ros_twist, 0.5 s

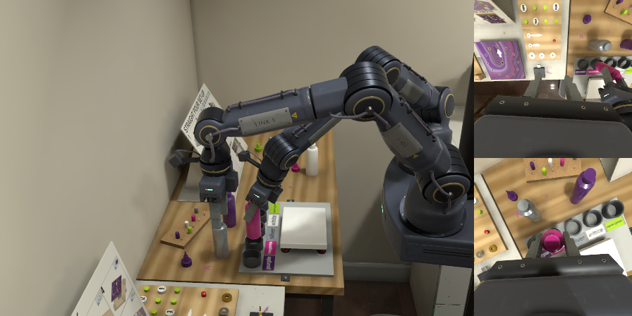R 521 175 128, 40 -9 -91, -22 -97 0, 40. L 543 392 261, 0 -1 -100, 1 -100 1, 45. Base. Camera 226 1345 951, 24 -85 -48, -97 -24 -6

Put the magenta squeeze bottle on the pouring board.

right_twist: {linear: {x: 0.000, y: 0.001, z: -0.011}, angular: {x: 0.00, y: 0.00, z: 0.00}}
right_gripper: {position: 0.000}
left_twist: {linear: {x: 0.000, y: 0.000, z: 0.000}, angular: {x: 0.00, y: 0.00, z: 0.00}}
left_gripper: {position: 0.045}
cmd_vel: {linear: {x: 0.000, y: 0.000}, angular: {z: 0.000}}
